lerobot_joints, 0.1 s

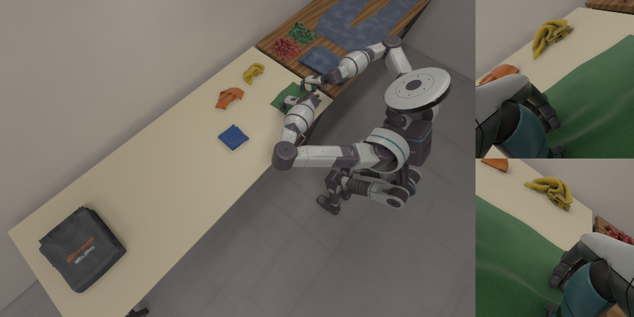R joints 123 51 -96 128 45 -78 83, 682 -120 822, 4 0 -100, 100 0 4, 28, tips 22 37 151, 30 84 153, 6 86 154. L joints 128 49 -101 128 47 -77 87, 677 106 822, 3 0 -100, -100 0 -3, 29, tips 22 -36 152, 29 -84 154, 6 -88 153. Torso joints 291. Base. Camera 270 1105 2178, 27 -33 -90, -74 -68 2
{"right_j1.pos": 123.3, "right_j2.pos": 51.0, "right_j3.pos": -95.6, "right_j4.pos": 127.8, "right_j5.pos": 45.3, "right_j6.pos": -78.1, "right_j7.pos": 83.3, "right_grip.pos": 24, "right_thumb_x.pos": 22.2, "right_thumb_y.pos": 36.6, "right_thumb_z.pos": 151.5, "right_index_x.pos": 29.8, "right_index_y.pos": 84.0, "right_index_z.pos": 153.4, "right_middle_x.pos": 5.7, "right_middle_y.pos": 86.4, "right_middle_z.pos": 153.6, "left_j1.pos": 128.0, "left_j2.pos": 48.8, "left_j3.pos": -100.8, "left_j4.pos": 128.0, "left_j5.pos": 46.6, "left_j6.pos": -77.3, "left_j7.pos": 86.7, "left_grip.pos": 25, "left_thumb_x.pos": 22.0, "left_thumb_y.pos": -36.0, "left_thumb_z.pos": 151.5, "left_index_x.pos": 29.5, "left_index_y.pos": -83.9, "left_index_z.pos": 153.6, "left_middle_x.pos": 6.0, "left_middle_y.pos": -87.6, "left_middle_z.pos": 153.4, "t1.pos": 290.7, "forward.pos": 0.0, "left.pos": 0.0, "turn_left.pos": 0.0}

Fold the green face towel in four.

{"right_j1.pos": 123.2, "right_j2.pos": 51.0, "right_j3.pos": -95.7, "right_j4.pos": 127.8, "right_j5.pos": 45.1, "right_j6.pos": -78.1, "right_j7.pos": 83.3, "right_grip.pos": 18, "right_thumb_x.pos": 22.2, "right_thumb_y.pos": 40.6, "right_thumb_z.pos": 151.5, "right_index_x.pos": 29.8, "right_index_y.pos": 80.0, "right_index_z.pos": 153.4, "right_middle_x.pos": 5.7, "right_middle_y.pos": 82.4, "right_middle_z.pos": 153.6, "left_j1.pos": 127.8, "left_j2.pos": 48.8, "left_j3.pos": -100.9, "left_j4.pos": 127.9, "left_j5.pos": 46.3, "left_j6.pos": -77.2, "left_j7.pos": 86.8, "left_grip.pos": 18, "left_thumb_x.pos": 22.7, "left_thumb_y.pos": -40.4, "left_thumb_z.pos": 151.0, "left_index_x.pos": 29.5, "left_index_y.pos": -78.9, "left_index_z.pos": 152.6, "left_middle_x.pos": 6.0, "left_middle_y.pos": -85.0, "left_middle_z.pos": 153.7, "t1.pos": 290.6, "forward.pos": 0.0, "left.pos": -0.1, "turn_left.pos": 0.0}
